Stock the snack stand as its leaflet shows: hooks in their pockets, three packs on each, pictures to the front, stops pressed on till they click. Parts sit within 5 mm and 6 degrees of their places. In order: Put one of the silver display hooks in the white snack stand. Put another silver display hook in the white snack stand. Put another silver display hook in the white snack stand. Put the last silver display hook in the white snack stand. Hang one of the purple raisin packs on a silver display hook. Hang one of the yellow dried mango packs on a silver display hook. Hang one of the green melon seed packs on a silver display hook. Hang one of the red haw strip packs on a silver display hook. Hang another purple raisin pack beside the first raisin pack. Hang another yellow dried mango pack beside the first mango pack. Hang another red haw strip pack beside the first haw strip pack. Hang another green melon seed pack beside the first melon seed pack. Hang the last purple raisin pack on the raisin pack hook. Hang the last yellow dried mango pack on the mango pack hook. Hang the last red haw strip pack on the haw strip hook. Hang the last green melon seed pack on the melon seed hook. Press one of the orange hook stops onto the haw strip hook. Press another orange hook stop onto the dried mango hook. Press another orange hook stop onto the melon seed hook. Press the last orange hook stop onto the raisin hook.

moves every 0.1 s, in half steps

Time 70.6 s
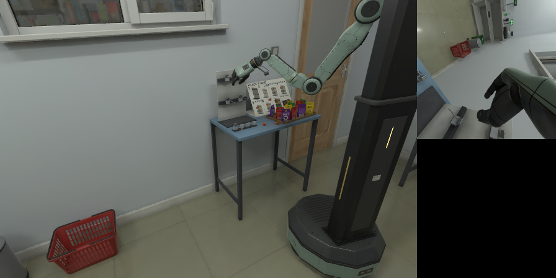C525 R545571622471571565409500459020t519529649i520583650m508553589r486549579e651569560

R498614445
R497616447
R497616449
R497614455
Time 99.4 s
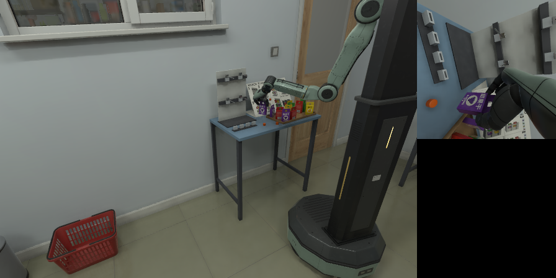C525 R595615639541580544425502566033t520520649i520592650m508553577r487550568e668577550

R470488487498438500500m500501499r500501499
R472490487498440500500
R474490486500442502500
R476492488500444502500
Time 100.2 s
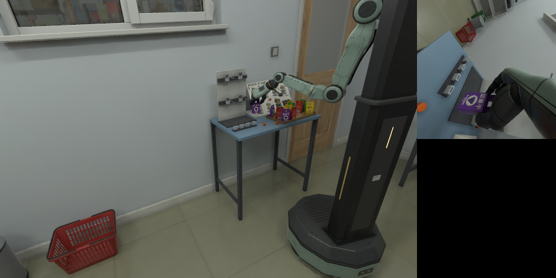C525 R581610634491579560401501483034t520520649i520592650m508554576r487551567e676579550

R471496516500456502500
R471496530500470502500
R474496542499482502500
R479498538
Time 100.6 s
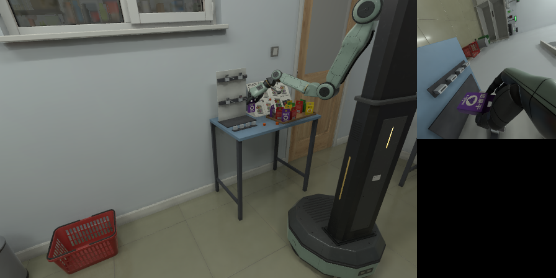C525 R574609640475578557409500459034t520520649i520592650m508554576r487551567e670576559

R487498528500498500500
R493498514
hold
hold
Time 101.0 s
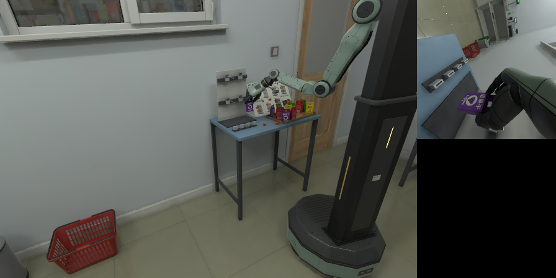C525 R572609644474578556409500459034t520520649i520592650m508554576r487551567e667574563

hold
hold
R495500512
R490500525500498500500
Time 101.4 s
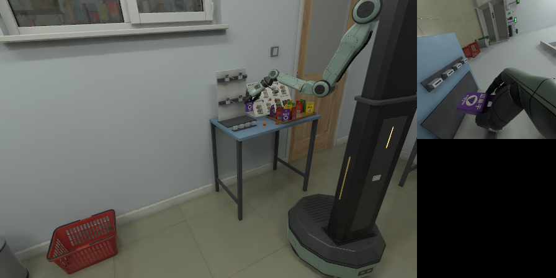C525 R571609646474578557409500458034t520520649i520592650m508554576r487551567e667574564

R487500530
R487500530500498498500
R485498531
R484498533
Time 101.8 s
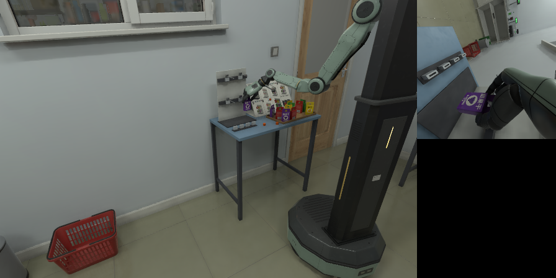C525 R568609653474579556410501457034t520520649i520592650m508554576r487551567e662571570

R483498539
R482498542
R480498542
R483500537
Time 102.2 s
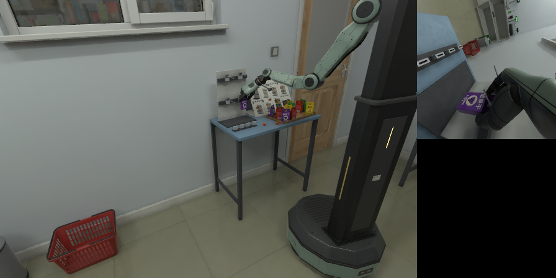C525 R563609662474579556410501457034t520520649i520592650m508554576r487551567e657565578

R489504528
R492506518
R498504509t499510498
R500500502
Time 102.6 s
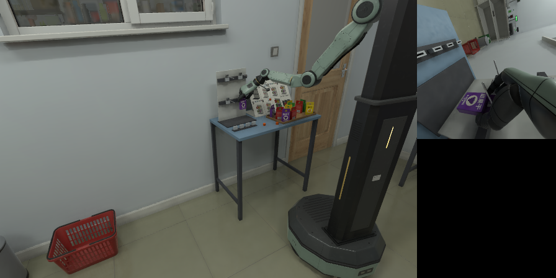C525 R562610665474579556410501457034t519520649i520592650m508554576r487551567e655562582

hold
hold
Rt501505500i501494500
Rt501500500i500499500
R500498500t500499500i500501500
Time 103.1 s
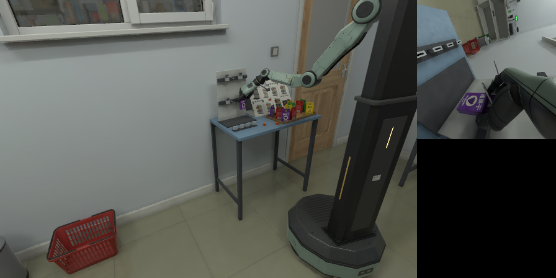C525 R562610665474579556410501457035t519519649i520593650m508554576r487551567e655562582

hold
Rt500499500i500501500
Rt500499500i500501500
Rt500495500i500505500m500500501r500500501
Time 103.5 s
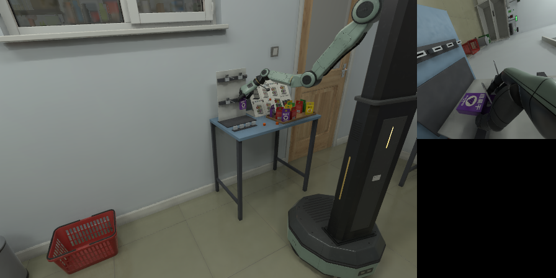C525 R562610665474579556410501457038t519518648i520595650m508554576r487551567e655562582

Rt500492500i500508499m500499506r500498506
Rt501490500i500510499m500500507
Ri500506500m500500507r500499506
Rm500500507r500499506
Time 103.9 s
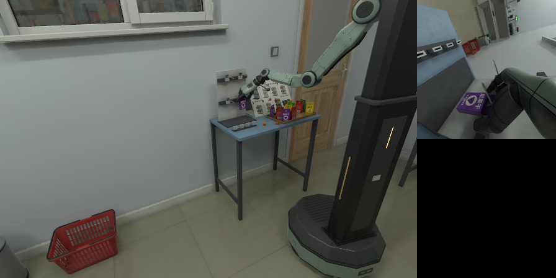C525 R562610665474579556410501457052t520508648i520605650m508554583r487550574e655562582

Rm500499506r500499506
R501496496t500505500i500497500m500499505r500499505
R508478483i500496500
R518462473i500496500
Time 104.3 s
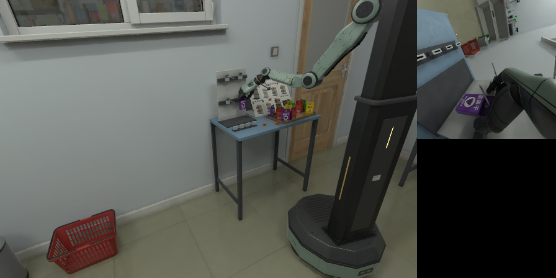C525 R563606663474579556410501457046t520512648i520602650m508553589r487548580e656563580

R533450467500502502500t500503500
R552448468499504502500t500507500i500494500m500500498r500500498
R581452479499506504500t500501500i500499500m499500500r500500499
R605462491499510504500t500498500m500500501r500500501
